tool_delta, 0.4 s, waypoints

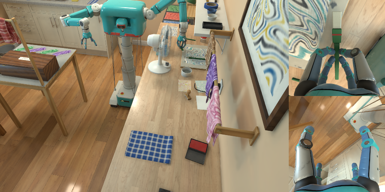R -534 986 1767, 0 100 -1, 98 0 -22, 126, tips 0 -73 123, 72 0 123, 0 72 123, -72 0 123. L 353 1035 1793, 1 100 0, -56 0 -83, 16, tips 0 15 122, 15 0 122, 0 -15 122, -15 0 122. Base. Camera 2011, 0 69 73, 100 1 0

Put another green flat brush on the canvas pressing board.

R500500500i500500500m500500500r500500500 L566509498500500442485t500492496i488500494m500511494r511500495 B500500500
